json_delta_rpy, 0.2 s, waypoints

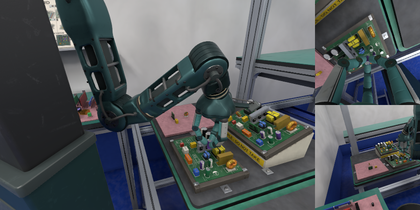R 176 -282 53, -2 4 -100, -94 35 3, 8, tips 0 -12 152, 11 6 152, -11 6 152. Base. Camera -208 -303 334, 83 40 -40, 41 -91 -6

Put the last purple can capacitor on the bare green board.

{"arm": {"position": {"x": -34.3, "y": -27.4, "z": -47.3}, "rotation": {"roll": -0.4, "pitch": 1.1, "yaw": -9.0}, "grip": 0.00, "thumb": {"thumb_x": 0.0, "thumb_y": 8.1, "thumb_z": -4.3}, "index": {"index_x": -9.0, "index_y": -6.0, "index_z": -5.0}, "middle": {"middle_x": 11.3, "middle_y": -6.6, "middle_z": -6.4}}}
